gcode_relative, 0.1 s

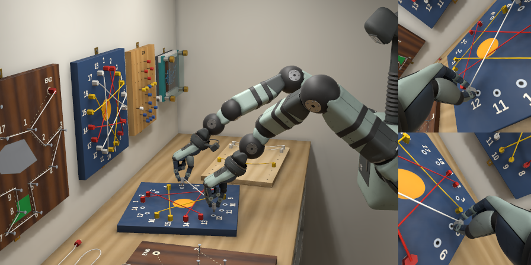R 673 -121 878, 3 4 -100, 99 17 4, 2, tips 12 29 105, 13 49 106, 6 37 53, -8 36 47. L 555 79 879, 3 -3 -100, -99 -16 -2, 1, tips 12 -30 105, 13 -50 106, 6 -38 52, -8 -35 47. Base. Camera 453 1466 1482, 10 -96 -27, -99 -10 -1

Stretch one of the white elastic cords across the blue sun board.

T1 G91 G1 X-0.3 Y0.3 Z-1.0 A0.0 B0.0 C0.0 S0.3
T2 G91 G1 X0.2 Y-0.1 Z-0.6 A0.0 B0.0 C0.0 S0.0
